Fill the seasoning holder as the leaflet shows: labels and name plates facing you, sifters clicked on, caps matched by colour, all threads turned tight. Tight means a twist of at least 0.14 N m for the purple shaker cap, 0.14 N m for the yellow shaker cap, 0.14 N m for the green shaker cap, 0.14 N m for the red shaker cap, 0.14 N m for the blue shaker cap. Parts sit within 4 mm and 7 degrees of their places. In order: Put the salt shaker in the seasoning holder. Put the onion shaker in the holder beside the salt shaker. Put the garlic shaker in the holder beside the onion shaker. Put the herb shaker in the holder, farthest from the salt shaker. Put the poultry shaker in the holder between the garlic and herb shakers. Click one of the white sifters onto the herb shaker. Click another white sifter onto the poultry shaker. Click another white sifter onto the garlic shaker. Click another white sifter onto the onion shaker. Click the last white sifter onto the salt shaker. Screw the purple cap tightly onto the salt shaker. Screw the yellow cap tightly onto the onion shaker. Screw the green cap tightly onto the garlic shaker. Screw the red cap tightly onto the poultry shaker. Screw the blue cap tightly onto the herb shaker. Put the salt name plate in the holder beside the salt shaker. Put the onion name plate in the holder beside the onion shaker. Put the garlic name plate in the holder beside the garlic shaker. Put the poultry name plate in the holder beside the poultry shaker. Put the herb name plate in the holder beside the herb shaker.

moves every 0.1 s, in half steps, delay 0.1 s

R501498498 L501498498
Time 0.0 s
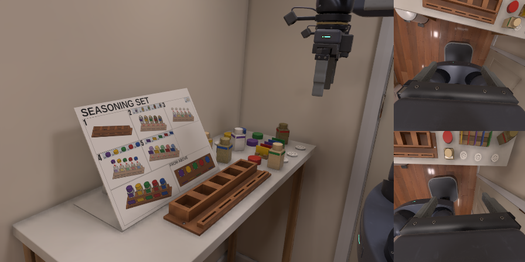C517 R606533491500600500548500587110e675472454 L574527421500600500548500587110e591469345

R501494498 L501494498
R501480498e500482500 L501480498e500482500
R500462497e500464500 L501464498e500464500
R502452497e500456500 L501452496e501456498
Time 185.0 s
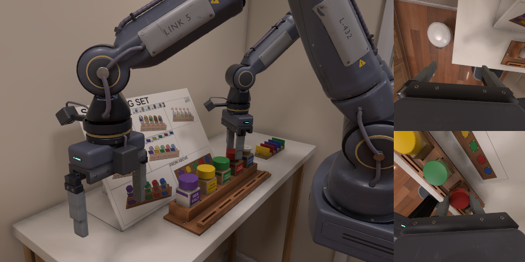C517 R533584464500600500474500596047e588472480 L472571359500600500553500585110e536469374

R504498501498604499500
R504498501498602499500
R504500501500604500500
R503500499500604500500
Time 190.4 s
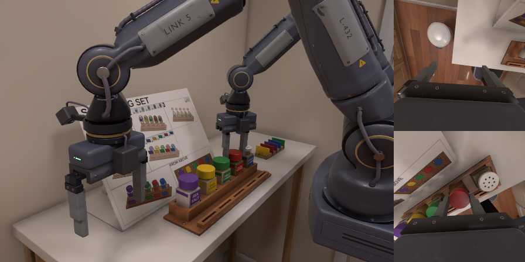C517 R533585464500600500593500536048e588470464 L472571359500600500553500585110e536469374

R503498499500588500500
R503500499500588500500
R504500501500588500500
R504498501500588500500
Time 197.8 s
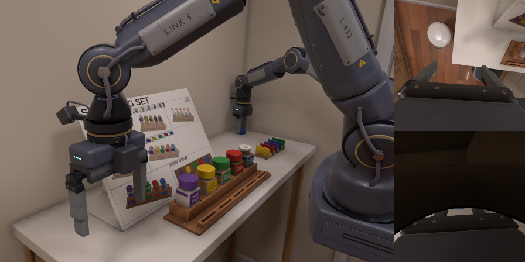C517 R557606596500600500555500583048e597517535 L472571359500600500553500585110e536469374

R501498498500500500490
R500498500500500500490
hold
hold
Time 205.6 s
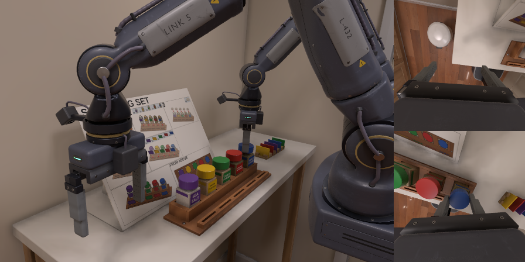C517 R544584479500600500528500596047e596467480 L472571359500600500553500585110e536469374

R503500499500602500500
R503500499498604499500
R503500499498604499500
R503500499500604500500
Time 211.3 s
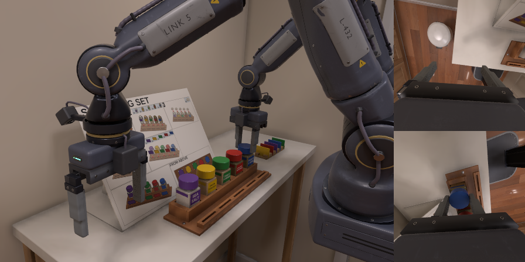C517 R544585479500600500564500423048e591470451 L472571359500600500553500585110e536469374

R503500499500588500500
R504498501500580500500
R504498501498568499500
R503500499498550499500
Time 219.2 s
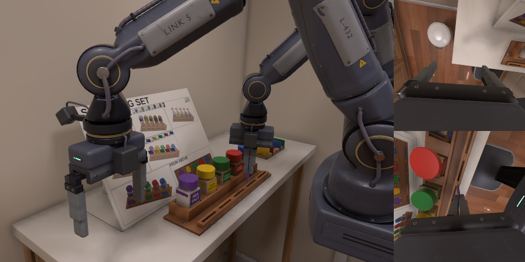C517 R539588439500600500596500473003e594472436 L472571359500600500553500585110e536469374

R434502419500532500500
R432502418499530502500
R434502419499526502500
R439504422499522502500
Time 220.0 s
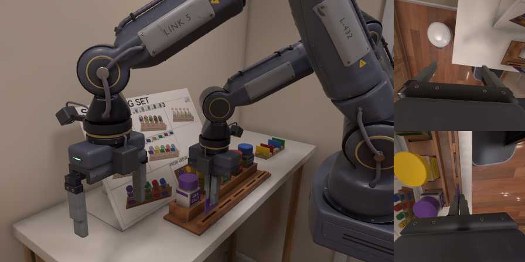C517 R514593408501600500582500442003e583496417 L472571358500600500553500585110e536469374

R502508501e497508498
R503504502e498504499
hold
hold
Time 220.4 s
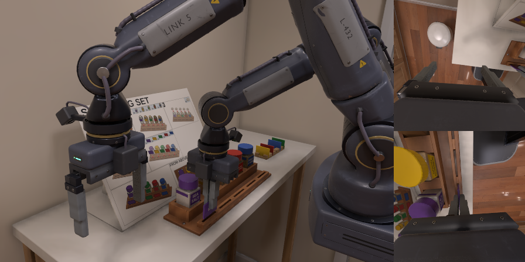C517 R514595408500600500582500442003e582498416 L472571359500600500553500585110e536469374

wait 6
R502500501
R499502502
R499506502
R502508501
R503510502
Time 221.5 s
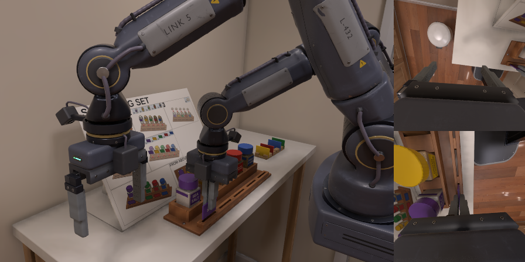C517 R513596409500600500582500442003e582499417 L472571359500600500553500585110e536469374

R503510502
R502510501
R503510499
R503510499
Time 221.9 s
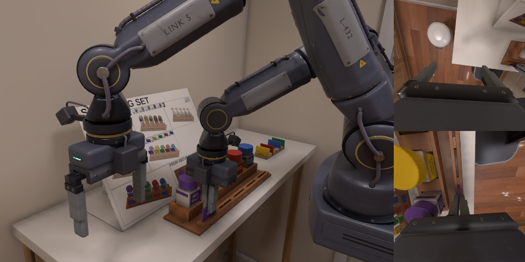C517 R513599409500600500582500442003e581500416 L472571359500600500553500585110e536469374

R504510501
R503506502
R502498501
hold
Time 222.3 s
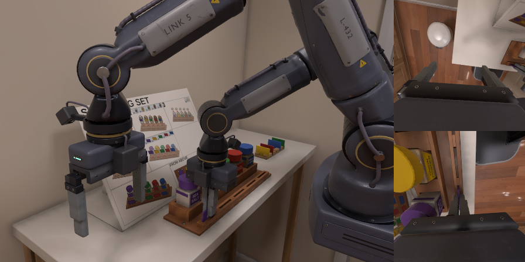C517 R513600409500600500582500442003e581501416 L472571359500600500553500585110e536469374

hold
R504498501
hold
hold
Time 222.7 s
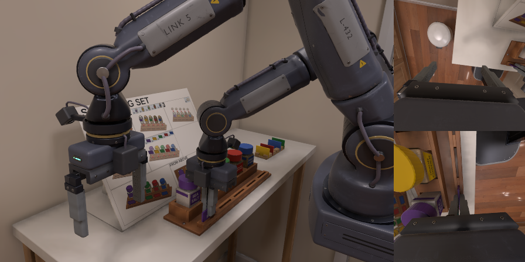C517 R513600409500600500582500442003e581501416 L472571359500600500553500585110e536469374

R502498501500500500511
hold
hold
hold
hold
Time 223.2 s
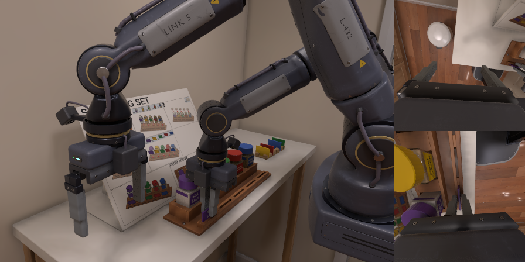C517 R513600409500600500582500442014e580501416 L472571359500600500553500585110e536469374

hold
R504492501
R510466507
R521442516500498500500
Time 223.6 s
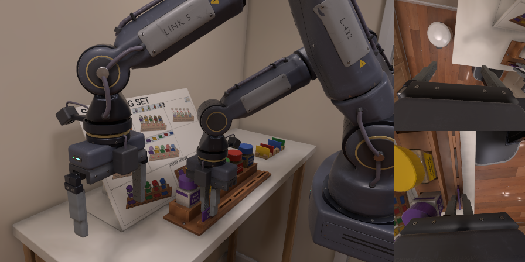C517 R514599409500600500582500442014e581501416 L472571359500600500553500585110e536469374

R545440534500490500500
R567452551500482500500
R578472560500476500500
R583488563500472500506
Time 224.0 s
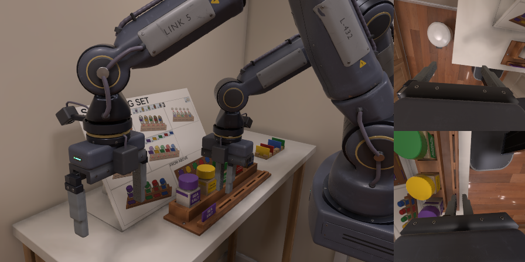C517 R524588417500600500587500451014e588487420 L472571359500600500553500585110e536469374

R584496565500468500500
R585496567501464498500
R583496571501462498500
R579496573500460500500
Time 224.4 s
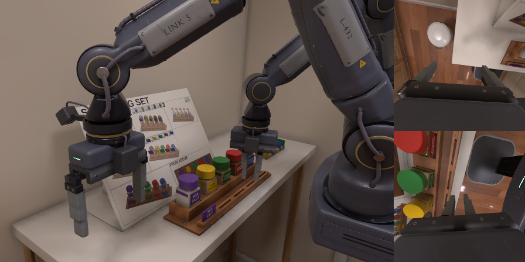C517 R542587432500600500597500474020e597474429 L472571359500600500553500585110e536469374

R572496576500458500500
R566496581501458498500
R559496589501458498500
R551496593500456500500
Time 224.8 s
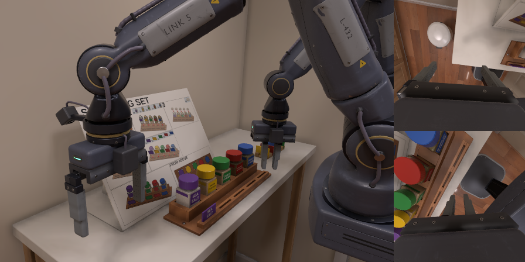C517 R557586449500600500600500506020e603464444 L472571359500600500553500585110e536469374

R542496597500456500500
R535496599501456498500
R527496601503458499500
R519496603502460501500
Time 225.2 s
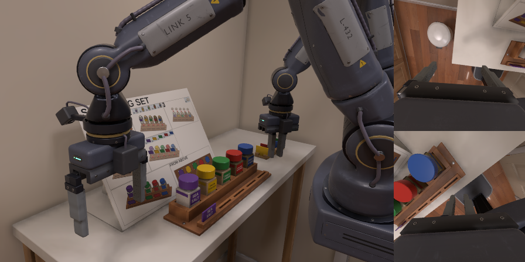C517 R566585470500600499592500538020e606460462 L472571359500600500553500585110e536469374

R512498606500462500500
R505498606500464500500
R502496606503466499500
R502496606503468499500
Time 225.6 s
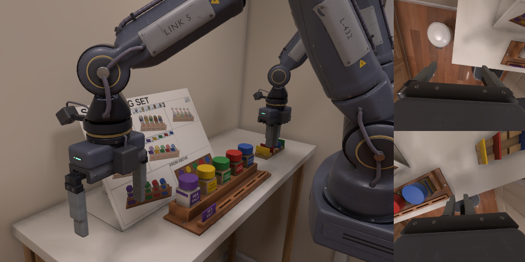C517 R567585493500600499578501563020e608460479 L472571359500600500553500585110e536469374

R501500605500470500500
R502506599500476500500
R502518578502486501500
R502528552502494501500
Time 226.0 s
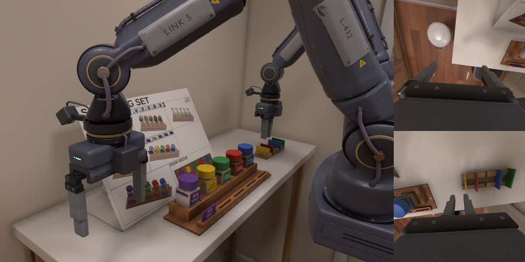C517 R567586515500600499564500577020e609464493 L472571359500600500553500585110e536469374

R500524526
R502514508
hold
hold
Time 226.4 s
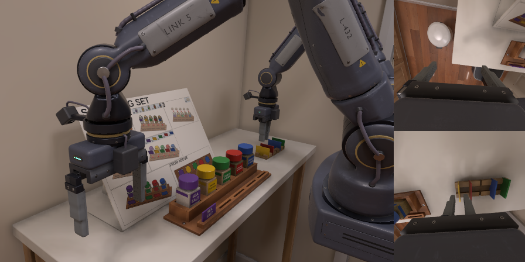C517 R567590520500600500562500578020e606467497 L472571359500600500553500585110e536469374

R501500498
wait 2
R503502499
R503520499
R503540499
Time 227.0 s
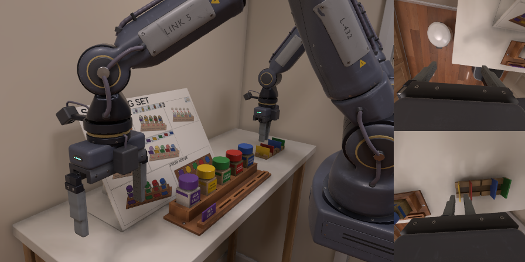C517 R567591520500600500563500578020e605467497 L472571359500600500553500585110e536469374

R503546499
R503540499
R503520499
hold
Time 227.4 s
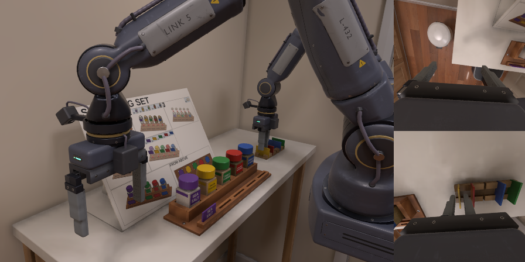C517 R567600520500600500563500578020e599472500 L472571359500600500553500585110e536469374

hold
R502500501500498500480
hold
R503500499500500500500
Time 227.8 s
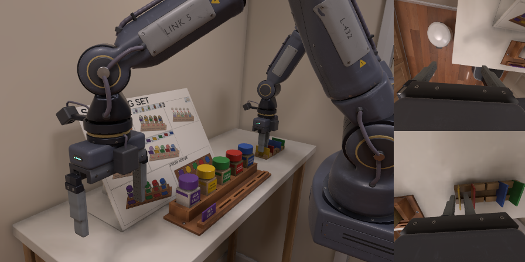C517 R567600520500600500562500578020e598472501 L472571359500600500553500585110e536469374

hold
hold
hold
hold
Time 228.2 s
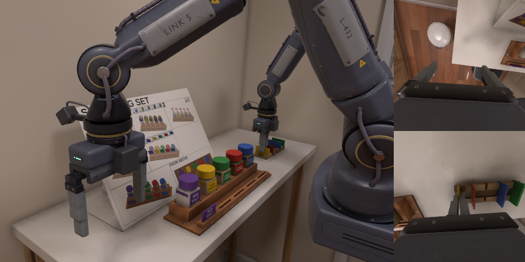C517 R567601520500600500562500578003e598473501 L472571359500600500553500585110e536469374

hold
R501466498
R499438490500502500500
R496438459500510500500
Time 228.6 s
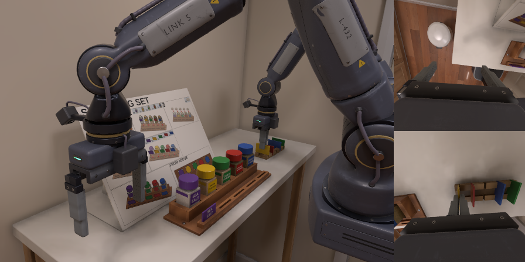C517 R567596520500600500562500578003e600471500 L472571359500600500553500585110e536469374

R493456426500520500500
R489476407500528500500e495478430
R486494400500534500500
R487500396500540500500
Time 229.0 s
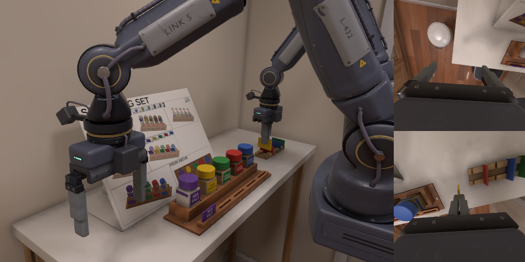C517 R565588503500600500575500567003e604464487 L472571359500600500553500585110e536469374

R487500396498544499500
R483500398497548501500
R477500399499552502500
R469500401500554500500
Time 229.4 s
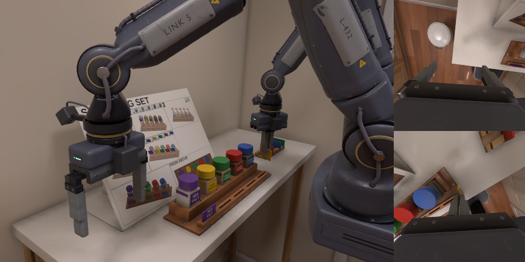C517 R561588480500600500593500537003e600463470 L472571359500600500553500585110e536469374

R463500402500554500500
R458500406499552502500
R453500407499552502500
R447500413499552502500
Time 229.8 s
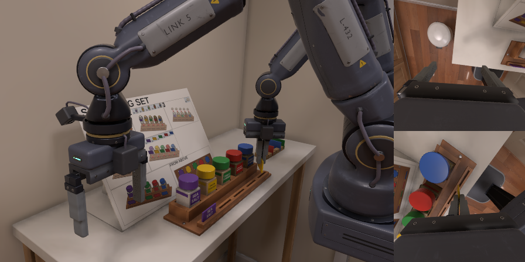C517 R552589459500600501600500497003e597466450 L472571358500600500553500585110e536469374

R441500414499550502500
R438500419499546502500
R437500421499542502500
R435500420499538502500
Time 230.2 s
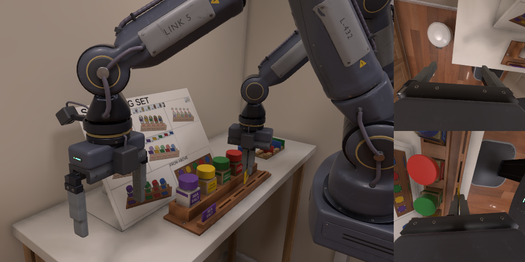C517 R538589440500600501592500461003e594474433 L472571359500600500553500585110e536469374

R439504425499532502500
R453516441500520500500
R467526459500512500500
R484524480
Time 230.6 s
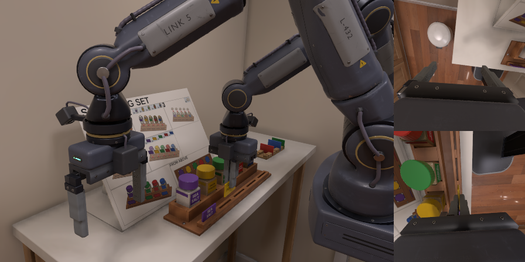C517 R526591425501600501583500444003e589484422 L472571358500600500553500585110e536469374

R496516495
R502508501
R503504502
hold
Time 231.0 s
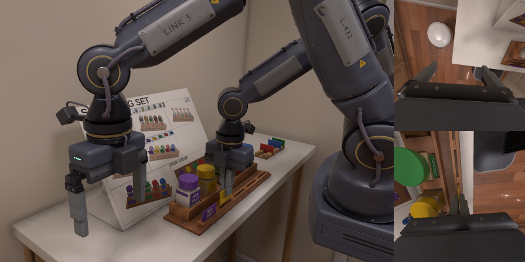C517 R525595424500600500582500442003e587488421 L472571359500600500553500585110e536469374

R503500499
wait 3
R502500501
R501502503
R501506503
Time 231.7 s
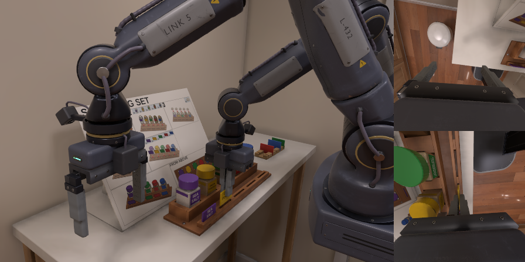C517 R525595424500600500582500443003e587488421 L472571359500600500553500585110e536469374

R502508501
R503510499
R503510499
R503510502
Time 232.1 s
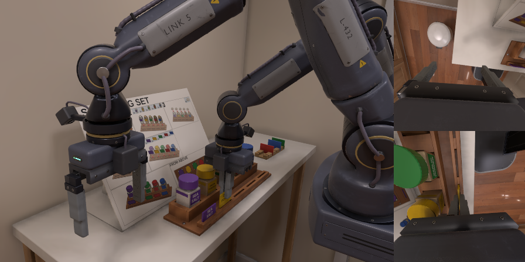C517 R524597424500600500582500443003e586490421 L472571359500600500553500585110e536469374

R503510502
R502510501
R502510501
R503506499
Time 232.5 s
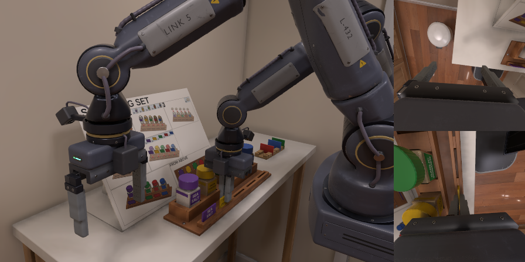C517 R524600424500600500582500443003e585491420 L472571359500600500553500585110e536469374

R503498499
hold
hold
hold
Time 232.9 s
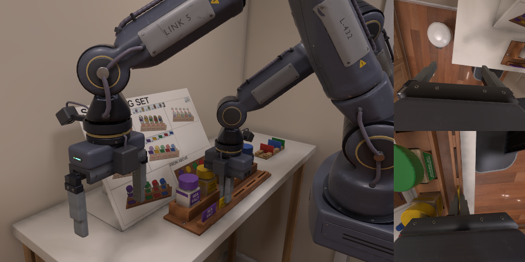C517 R524600424500600500582500443003e584491420 L472571359500600500553500585110e536469374

hold
hold
R503498502499500502511
hold
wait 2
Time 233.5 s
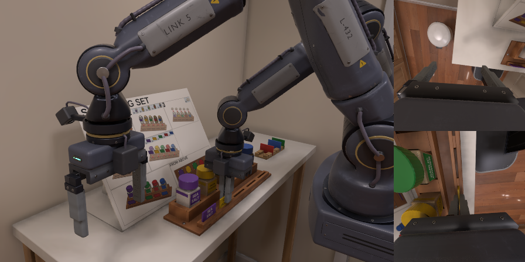C517 R524600424500600500582500443003e585491421 L472571359500600500553500585110e536469374

hold
hold
R503492502
R509464508
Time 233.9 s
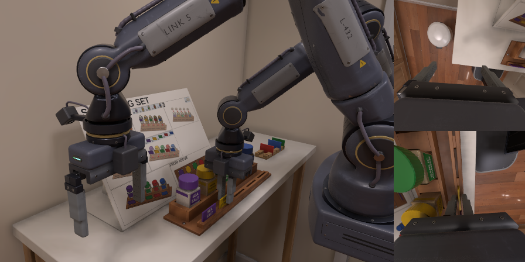C517 R524600424500600500582500443014e585491421 L472571359500600500553500585110e536469374

R520440520500498500500
R542440546500490500500
R558456569500482500500
R569474581500474500500
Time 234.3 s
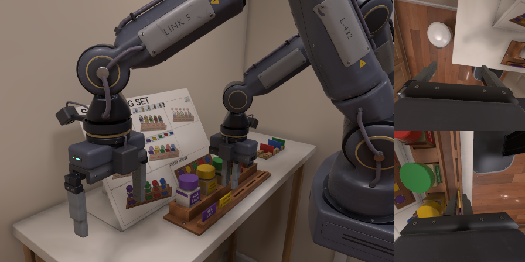C517 R529590429500600500584500445014e590482424 L472571358500600500553500585110e536469374

R573490586501470498506
R573496586501468498500
R571496585500466500500
R572496587500462500500
